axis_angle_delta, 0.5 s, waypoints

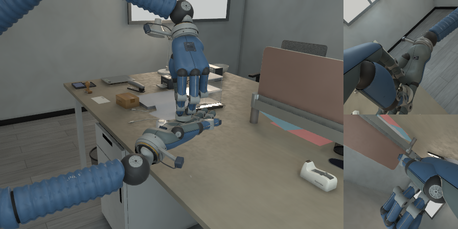R 834 339 351, 17 53 83, 26 79 -55, 45, tips 92 165 119, 46 229 155, 8 245 162, -30 232 155. L 794 361 285, -1 0 -100, -46 89 1, 25, tips 26 -50 198, 41 -100 200, 11 -101 199, -19 -65 106. Camera 968 -557 625, -21 91 -37, 97 23 2

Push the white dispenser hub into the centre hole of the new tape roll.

right position: 0.0 -0.1 0.0; rotation: 0.90 -0.42 -0.06 0.1; gripper: 4.6; thumb: 0.0 -0.1 0.1; index: 0.0 0.0 0.0; middle: 0.0 0.1 -0.1; ring: 0.0 0.0 -0.1
left position: -0.1 0.0 0.1; rotation: 0.01 -0.09 1.00 4.5; gripper: 1.7; thumb: 0.0 -0.5 -0.1; index: 0.0 0.6 0.0; middle: 0.0 0.5 0.0; ring: 0.1 0.0 0.0
